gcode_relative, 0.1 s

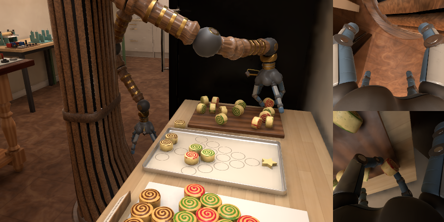R 780 118 944, 14 4 -99, 95 29 14, 47, tips 0 -32 179, 138 0 165, 0 34 179, -137 0 165. L 66 298 524, -1 0 -100, -47 -88 0, 195, tips 0 110 179, 110 0 179, 0 -110 179, -110 0 179. Base. Camera 540 -1284 1442, -19 91 -38, 98 20 0

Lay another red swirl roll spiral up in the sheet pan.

T1 G91 G1 X1.1 Y0.1 Z0.5 A0.0 B0.0 C0.0 S31.5
T1 M100 (index) -3.5 0.0 2.7
T1 M100 (ring) 1.9 0.0 0.0
